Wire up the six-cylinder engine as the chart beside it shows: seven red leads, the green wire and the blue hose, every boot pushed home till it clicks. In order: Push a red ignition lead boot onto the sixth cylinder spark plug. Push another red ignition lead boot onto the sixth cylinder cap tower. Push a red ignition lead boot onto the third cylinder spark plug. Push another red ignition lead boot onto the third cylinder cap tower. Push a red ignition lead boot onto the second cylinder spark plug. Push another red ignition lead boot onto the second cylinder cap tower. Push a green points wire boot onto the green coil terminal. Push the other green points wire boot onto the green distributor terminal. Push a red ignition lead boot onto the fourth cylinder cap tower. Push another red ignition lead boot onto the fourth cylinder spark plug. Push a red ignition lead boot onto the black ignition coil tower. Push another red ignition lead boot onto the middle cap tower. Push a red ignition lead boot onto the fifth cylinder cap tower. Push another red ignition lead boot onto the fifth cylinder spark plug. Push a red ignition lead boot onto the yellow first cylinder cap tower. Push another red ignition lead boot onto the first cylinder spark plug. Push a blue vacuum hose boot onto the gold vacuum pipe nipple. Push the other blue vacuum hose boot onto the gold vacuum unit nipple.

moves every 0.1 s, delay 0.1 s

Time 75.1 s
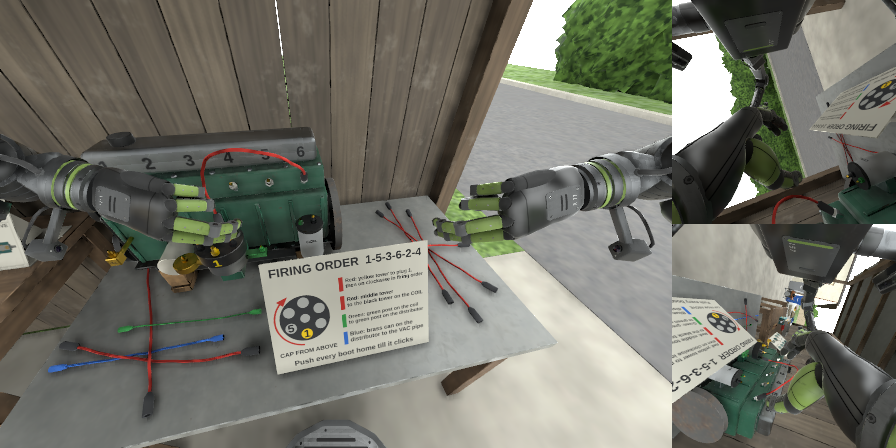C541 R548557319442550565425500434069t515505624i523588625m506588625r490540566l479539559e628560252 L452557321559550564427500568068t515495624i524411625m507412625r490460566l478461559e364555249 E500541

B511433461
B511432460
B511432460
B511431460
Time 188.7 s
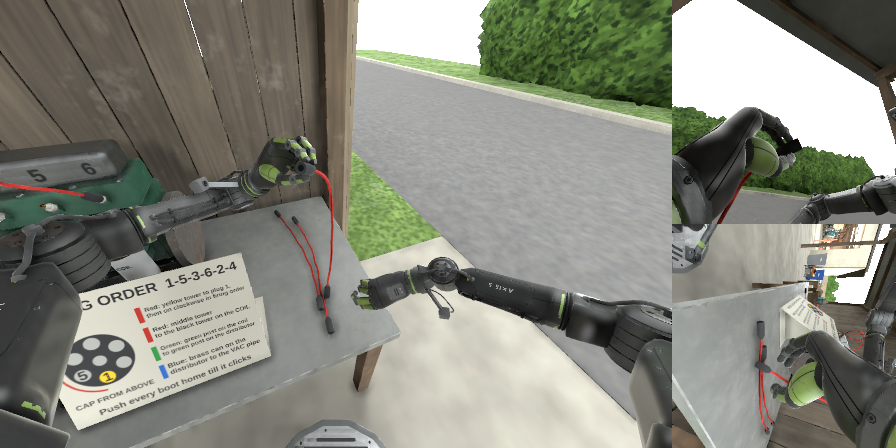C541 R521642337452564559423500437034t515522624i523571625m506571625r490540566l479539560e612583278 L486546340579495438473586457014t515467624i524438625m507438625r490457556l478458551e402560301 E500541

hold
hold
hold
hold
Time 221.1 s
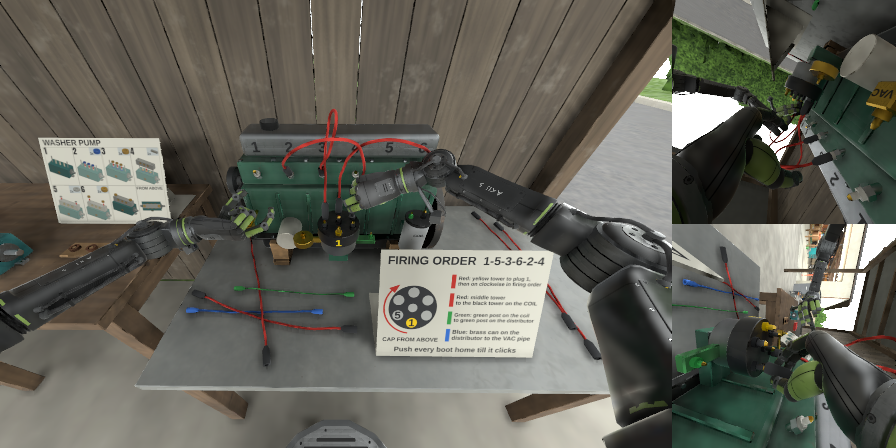C541 R514590373457563564416496447011t520533624i525562626m507557625r490543556l478542551e598561298 L451581361555469577418465545068t515495624i524412625m506412625r490460566l479461560e375574266 E500541

R501495498t497521493
R501495498m500489495
hold
hold
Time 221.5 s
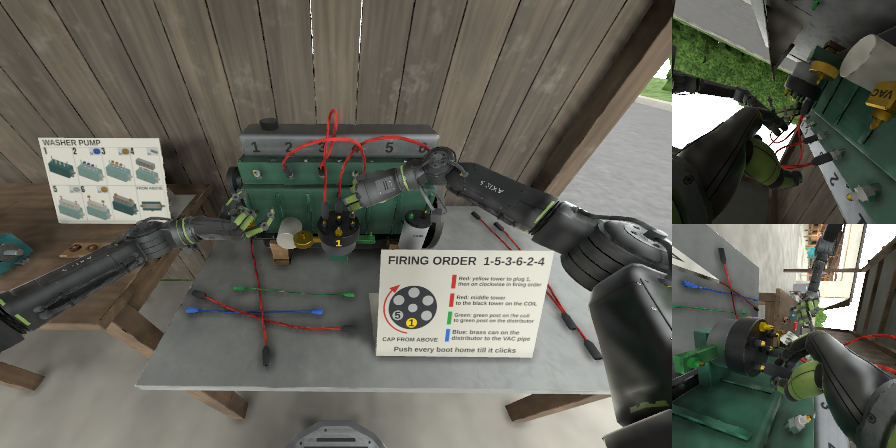C541 R514589373457564563416496447012t519532625i525562626m506557625r490543556l478542551e598561298 L451581361555469577418465545068t515495624i524412625m506412625r490460566l479461560e375574266 E500541

hold
hold
R501499499500500501500
R501499500499502503500
R501500501498505506500
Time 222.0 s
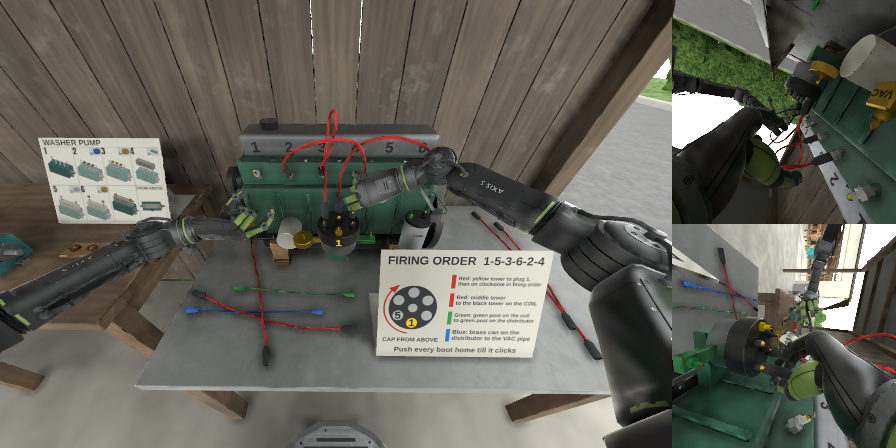C541 R514589373456564563415495447012t519532625i525562626m506557626r490543556l478542551e598561298 L451581361555469577418465545068t515495624i524412625m506412625r490460566l479461560e375574266 E500541

R501500501498506507500
R502501500499505506500
R501502500500503504500
R500503499
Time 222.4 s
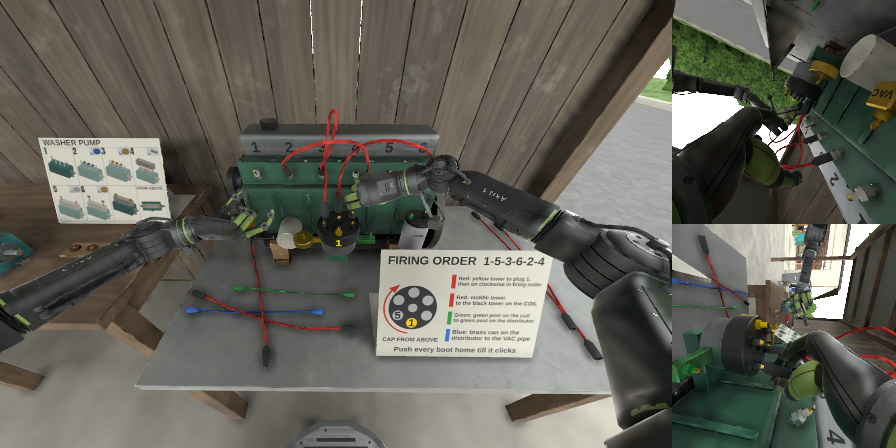C541 R514589374456561565412486454012t519532625i525562626m506557626r490543556l478542551e600563297 L451581361555469577418465545068t515495624i524412625m506412625r490460566l479461560e375574266 E500541

R500503499
R500504499
R501499499t499525490i497486495m499487494
R501498499t500526490i497485495m499486493
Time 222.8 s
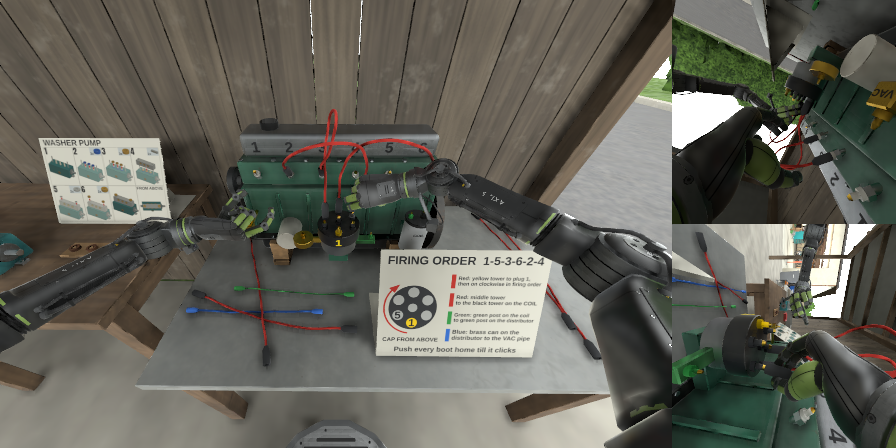C541 R514590374455560566412485454012t518533625i525561626m506557626r490543556l478542551e600565296 L451581362555469577418465545068t515495624i524412625m506412625r490460566l479461560e375574267 E500541

hold
hold
hold
hold
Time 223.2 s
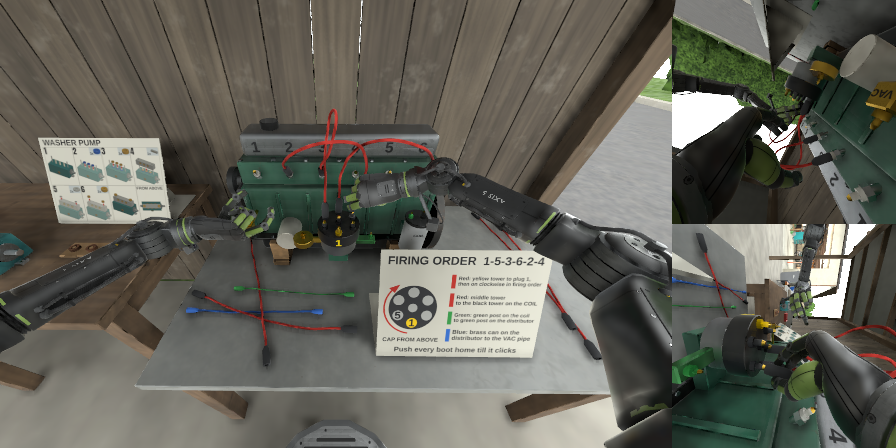C541 R514590374455561566412485454011t518533625i525561626m505557626r490543556l478542551e600564296 L451581361555469577418465545068t515495624i524412625m506412625r490460566l479461560e375574266 E500541

R500496498t499522492i496487496m500488495
R500494498
R501495499m500488494
Rt499523492
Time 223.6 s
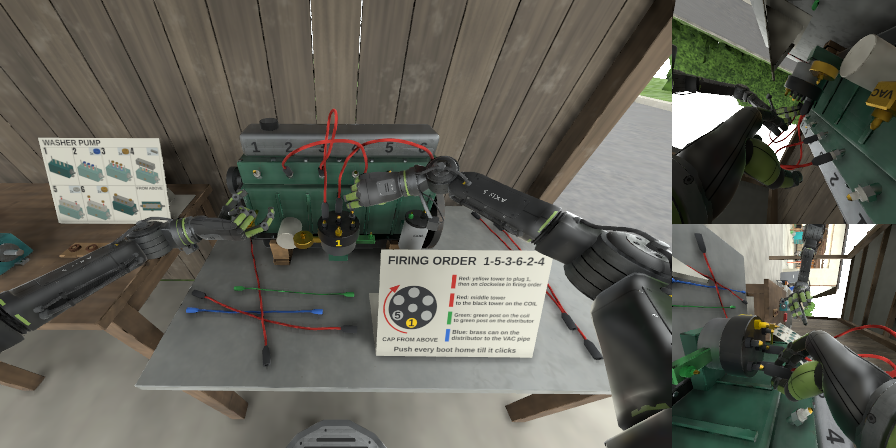C541 R514589374455561566412485454012t518532625i524561626m506557626r490543556l478542551e600564296 L451581361555469577418465545068t515495624i524412625m506412625r490460566l479461560e375574266 E500541

hold
hold
hold
R502499498499500499500
R503500497498499498500
